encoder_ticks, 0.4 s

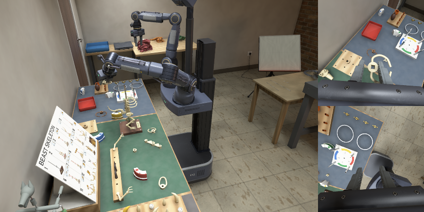R joints 45 -16 25 92 -12 96 41, 281 -368 394, 0 0 -100, -89 -45 0, 40. L joints 39 45 74 72 -36 67 -39, 595 165 323, 32 -57 -75, -88 -48 -1, 31. Torso joints 487. Base. Camera 522 1422 849, -18 -84 -51, -97 24 -5
2561,1861,2331,3092,1912,3138,2509,40,2493,2555,2893,2871,1634,2813,1607,31,487,0,0,2048

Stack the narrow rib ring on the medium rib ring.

2561,1861,2332,3092,1912,3138,2509,40,2640,2550,3050,2839,1729,3077,1364,21,487,0,0,2048
